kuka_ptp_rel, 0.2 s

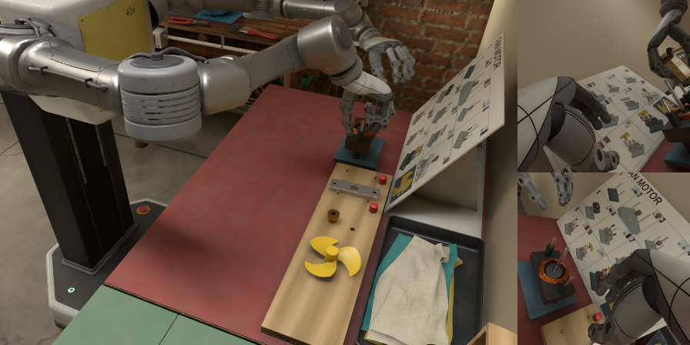R joints 93 40 -83 104 66 -55 56, 672 57 144, 0 0 -100, 79 62 0, 40, tips 14 23 134, 25 79 135, 7 79 135, -11 44 71. L joints 26 68 -18 102 124 -27 -44, 690 326 119, 45 -58 -69, -54 43 -72, 39, tips 14 -23 134, 25 -79 136, 7 -79 135, -11 -80 132. Torso joints 564. Base. Camera 785 -778 677, -30 72 -63, 92 39 1

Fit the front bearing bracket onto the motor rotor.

R: PTP_REL {A1 -0.25, A2 1.60, A3 -0.12, A4 -0.78, A5 5.02, A6 4.06, A7 -9.53}
R: GRIP(39.8)
L: PTP_REL {A1 0.04, A2 0.03, A3 -0.01, A4 0.00, A5 0.00, A6 -0.01, A7 0.06}
